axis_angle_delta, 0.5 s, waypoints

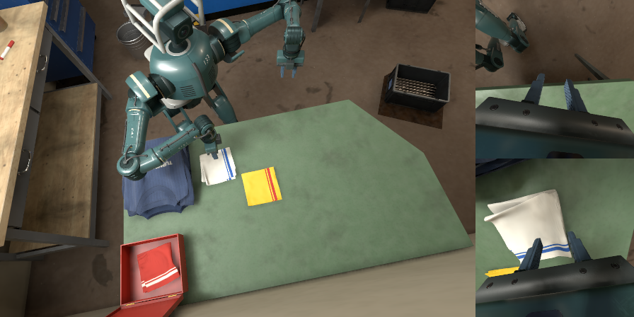R 353 -125 851, 8 -3 -100, -87 48 -8, 49. L 316 346 953, 0 1 -100, 72 70 1, 38. Base. Camera 819 -268 1843, -34 19 -92, 63 77 -8

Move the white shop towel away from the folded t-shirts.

right position: 0.0 0.0 -4.0
left position: 0.0 0.0 0.0
base: 0.0 0.0 0.0
